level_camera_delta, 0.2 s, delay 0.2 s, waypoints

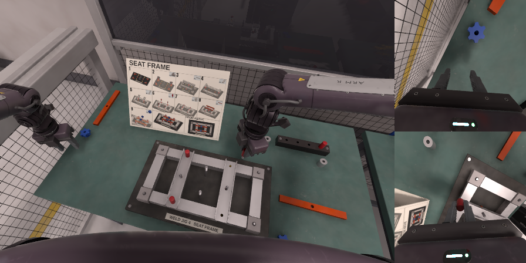R 168 588 316, 0 100 0, 26 0 -97, 16. L -516 672 381, 0 100 1, 98 0 18, 47. Base. Head 3 56. Camera 717, 0 83 56, 100 0 0

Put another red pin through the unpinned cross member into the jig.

R459515484500500500484 L500499500500501499500 B500500500 E498500
